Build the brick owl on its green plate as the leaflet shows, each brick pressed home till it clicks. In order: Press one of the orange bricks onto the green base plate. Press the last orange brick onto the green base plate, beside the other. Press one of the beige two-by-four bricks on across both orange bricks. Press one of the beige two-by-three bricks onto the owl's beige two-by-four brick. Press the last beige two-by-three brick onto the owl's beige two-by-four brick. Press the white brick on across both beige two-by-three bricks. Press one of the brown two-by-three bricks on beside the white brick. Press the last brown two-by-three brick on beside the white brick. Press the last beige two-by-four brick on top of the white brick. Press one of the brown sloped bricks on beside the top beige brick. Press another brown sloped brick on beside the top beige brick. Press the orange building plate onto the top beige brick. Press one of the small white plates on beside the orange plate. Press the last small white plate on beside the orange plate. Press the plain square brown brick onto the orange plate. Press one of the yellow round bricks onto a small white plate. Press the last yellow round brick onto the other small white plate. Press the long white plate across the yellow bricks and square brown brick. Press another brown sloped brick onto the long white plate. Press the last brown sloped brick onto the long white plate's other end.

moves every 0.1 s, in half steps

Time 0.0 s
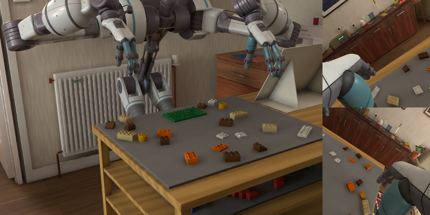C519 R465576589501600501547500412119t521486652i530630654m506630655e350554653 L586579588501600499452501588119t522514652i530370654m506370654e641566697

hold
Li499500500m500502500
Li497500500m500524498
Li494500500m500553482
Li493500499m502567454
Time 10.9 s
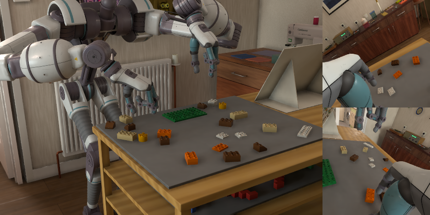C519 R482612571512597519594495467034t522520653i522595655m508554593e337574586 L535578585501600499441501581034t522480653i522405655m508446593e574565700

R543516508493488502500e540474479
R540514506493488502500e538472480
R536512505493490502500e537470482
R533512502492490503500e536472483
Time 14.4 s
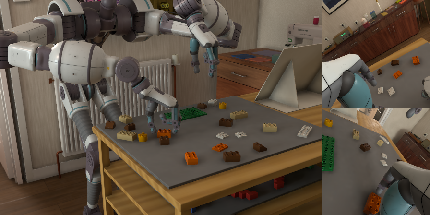C519 R499629569500600500599500489034t522520653i522595655m508554593e360555576 L535578585501600499441501581034t522480653i522405655m508446593e574565700

R500502500t500505500i500495500 L509502508t500495500i500504500
R499504502t500508500i501491500 L522508517
Rt500510500i501495500 L543528532500504500500t500495500i500504500
R502500501t500503500i500499500 L563552547500508500500t500496500i500505500
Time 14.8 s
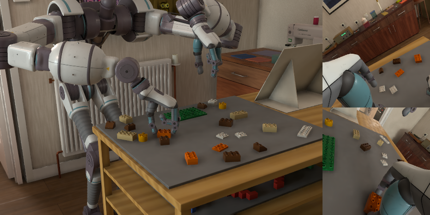C519 R499630569500600500599500489027t522526653i522590655m508554593e360555576 L539581588501600499442501581028t522475654i522408655m508446593e577567705

Rt500506499i501491498m500500499e504490498 L573572556502510501500t500497499i500503499
R502496501t501515497i502481496m500499496 L578578560500510503500t500489498i501511498m500500497e531536604
R502482501t502523494i504473493 L578582560499512502500t500499500i500501500m500499500e527532609
R502470510500502500500t502524494i503476494m500500496 L578578560500512500500t500494499i500505500m500500499e522526606
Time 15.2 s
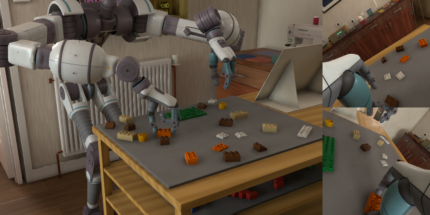C519 R499629569500600500599500489025t521526653i522588654m508554590e360554576 L555596600501600500448501585016t522467652i523416653m508446591e583575726

R514468539500514500500t502526494i504475494m500500496 L575580560500512500500t499504501i499496501m500500502
R528472572499526502500t502525494m500500496 L572578557499510502500
R538482594499538502500m500500496 L562576548500508503500t500504501
R539486598498546499500 L549566538502506501500
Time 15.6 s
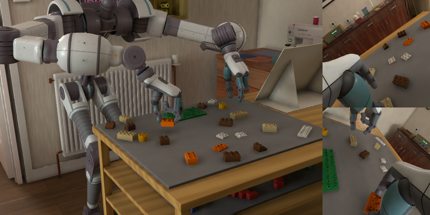C519 R503623579500600500597500476024t521526653i523588655m509554586e365552575 L568611610500600500454500589021t521470653i522413654m508446593e585580746

R538492597498548499500m500500496 L528548519
R538494597498550499500e592508492 L512532508
R539492598500550500500m500500496e610504495 L502516501
R541492599500550500500e620502499
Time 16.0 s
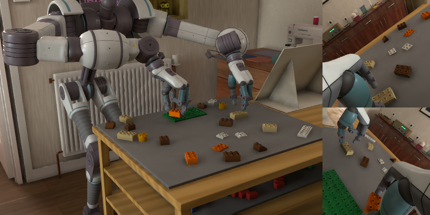C519 R512621602501600500580499440024t521526653i523588655m509554581e383553574 L573620614500600501456500590022t522471653i522412654m508446593e585582750

R539494598500548500500m500501498
R538498597499546502500
R535506588499538502500e629516522
R529516576499526502500e607516524
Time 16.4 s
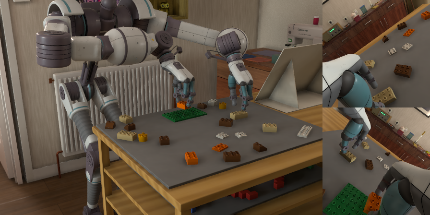C519 R519620620501600499559499420025t521526653i523588655m509555579e409556576 L573620614500600501456500590022t522471653i522412654m508446593e585582750

R517524544499512502500e562516517
R506528518e523516507
R499520502
R498510499
